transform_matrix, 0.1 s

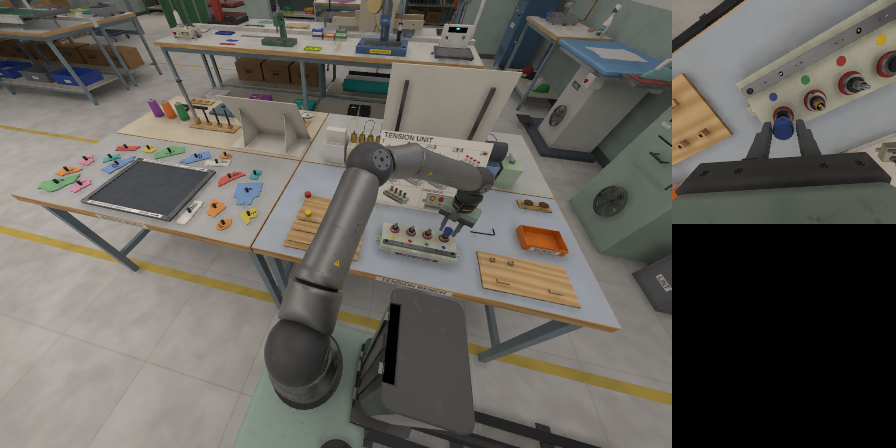R -309 -519 92, 0 0 -100, 92 -38 0, 34. Base. Camera -48 75 735, 16 -62 -77, -97 -25 0
matrix: 0.381 0.925 -0.001 -0.309 0.925 -0.381 -0.003 -0.519 -0.003 0.000 -1.000 0.092; gripper: 0.034
base: 0.000 0.000 0.000

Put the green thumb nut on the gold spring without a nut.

matrix: 0.373 0.928 -0.001 -0.308 0.928 -0.373 -0.003 -0.519 -0.003 0.000 -1.000 0.115
